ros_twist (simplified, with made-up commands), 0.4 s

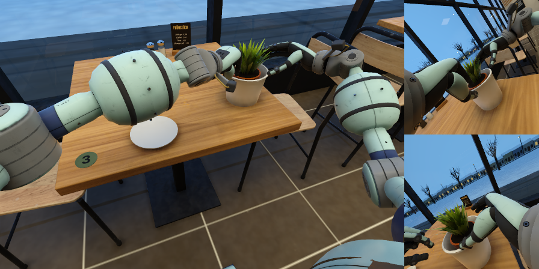R 652 -445 143, 36 85 -40, 93 -30 21, 89, tips 15 -5 124, 21 99 125, 4 99 125, -12 99 122. L 613 -309 134, 33 -43 -84, -52 66 -54, 6, tips 15 -32 124, 16 -61 125, 6 -44 74, -10 -40 66. Camera 124 -28 441, 67 -25 -70, -34 -94 0

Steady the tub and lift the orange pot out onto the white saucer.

right_twist: {linear: {x: -0.001, y: -0.001, z: 0.000}, angular: {x: 0.00, y: 0.00, z: 0.00}}
right_gripper: {position: 0.090}
right_thumb: {thumb_x: 0.000, thumb_y: 0.000, thumb_z: 0.000}
right_index: {index_x: 0.000, index_y: 0.000, index_z: 0.000}
right_middle: {middle_x: 0.000, middle_y: 0.000, middle_z: 0.000}
right_ring: {ring_x: 0.000, ring_y: 0.000, ring_z: 0.000}
left_twist: {linear: {x: 0.052, y: -0.052, z: -0.033}, angular: {x: 0.00, y: 0.00, z: 0.00}}
left_gripper: {position: 0.006}
left_thumb: {thumb_x: 0.000, thumb_y: 0.000, thumb_z: 0.000}
left_index: {index_x: 0.000, index_y: 0.000, index_z: 0.000}
left_middle: {middle_x: 0.000, middle_y: 0.000, middle_z: 0.000}
left_ring: {ring_x: 0.000, ring_y: 0.000, ring_z: 0.000}
